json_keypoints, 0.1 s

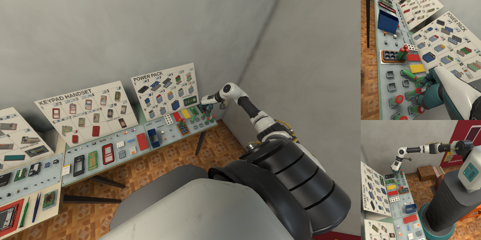R 429 -429 883, 0 0 -100, 76 65 0, 5, tips 15 32 124, 15 61 126, 6 44 70, -9 40 61, -21 40 56. Base. Head -29 54. Camera 58 -41 1506, 50 -28 -82, -48 -88 0
{"arm": {"points": [428.6, -428.9, 1002.6, 418.9, -437.0, 882.6, 438.2, -420.7, 882.6], "thumb": [15.1, 32.2, 123.9], "index": [15.4, 60.9, 125.5], "middle": [6.2, 44.0, 69.7], "ring": [-9.4, 40.0, 61.1], "little": [-20.6, 39.8, 55.6]}, "base": [0.0, 0.0, 0.000], "head": [-0.500, 0.950]}

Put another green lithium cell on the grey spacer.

{"arm": {"points": [423.3, -406.0, 1017.4, 415.4, -412.2, 897.4, 430.7, -399.3, 897.4], "thumb": [15.8, 40.2, 121.6], "index": [16.2, 52.7, 123.1], "middle": [6.2, 43.9, 67.7], "ring": [-9.5, 40.1, 59.3], "little": [-20.4, 39.6, 54.8]}, "base": [0.0, -0.1, 0.000], "head": [-0.498, 0.951]}
